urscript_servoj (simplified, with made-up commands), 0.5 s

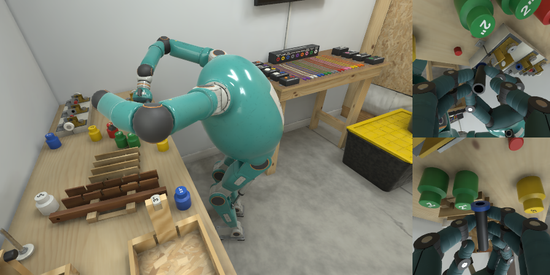R joints 125 45 -86 113 -82 33 91, 404 160 973, 1 72 -70, -100 -5 -6, 11, tips 0 -14 145, 12 14 146, -12 14 147. L joints 114 105 -86 124 -37 56 -2, 403 193 996, 1 -71 -71, 87 -34 36, 22, tips 0 20 145, 12 -18 146, -12 -21 147. Torso joints 398. Base. Camera -39 946 1443, 15 -80 -57, -99 -13 -7
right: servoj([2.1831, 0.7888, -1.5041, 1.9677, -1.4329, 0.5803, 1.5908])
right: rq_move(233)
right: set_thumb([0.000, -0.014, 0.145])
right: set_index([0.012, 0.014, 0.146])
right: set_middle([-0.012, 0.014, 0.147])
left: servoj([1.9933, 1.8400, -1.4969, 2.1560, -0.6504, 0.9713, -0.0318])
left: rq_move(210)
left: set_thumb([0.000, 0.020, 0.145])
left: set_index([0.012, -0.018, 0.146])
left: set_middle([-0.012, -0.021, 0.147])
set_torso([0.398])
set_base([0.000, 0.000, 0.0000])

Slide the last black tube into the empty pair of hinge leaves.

right: servoj([2.1846, 0.7893, -1.5026, 1.9679, -1.4306, 0.5820, 1.5906])
right: rq_move(255)
right: set_thumb([0.000, -0.002, 0.139])
right: set_index([0.012, 0.004, 0.142])
right: set_middle([-0.012, 0.003, 0.142])
left: servoj([1.9987, 1.8606, -1.4856, 2.1452, -0.6343, 1.0038, -0.0420])
left: rq_move(202)
left: set_thumb([0.000, 0.022, 0.146])
left: set_index([0.012, -0.021, 0.147])
left: set_middle([-0.012, -0.021, 0.146])
set_base([0.000, 0.000, -0.0001])
